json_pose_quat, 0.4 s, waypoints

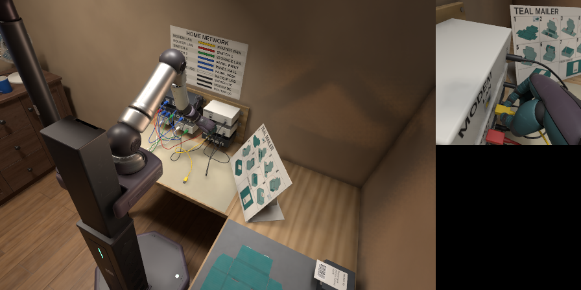R 632 -74 145, 50 -7 -86, -9 -100 3, 2, tips 13 35 123, 16 59 125, 7 45 63, -10 43 56, -22 42 51. Base. Camera -408 -537 997, 71 29 -64, 44 -89 9
{"arm": {"position": [0.632, -0.074, 0.145], "rotation": [0.026, 0.964, -0.041, 0.263], "gripper": 0.002, "thumb": [0.013, 0.035, 0.123], "index": [0.016, 0.059, 0.125], "middle": [0.007, 0.045, 0.063], "ring": [-0.010, 0.043, 0.056], "little": [-0.022, 0.042, 0.051]}, "base": [0.000, 0.000, 0.000]}

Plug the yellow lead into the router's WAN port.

{"arm": {"position": [0.631, -0.074, 0.145], "rotation": [0.025, 0.963, -0.038, 0.266], "gripper": 0.006, "thumb": [0.014, 0.031, 0.123], "index": [0.016, 0.062, 0.126], "middle": [0.007, 0.044, 0.063], "little": [-0.021, 0.042, 0.052]}, "base": [0.000, 0.001, 0.000]}
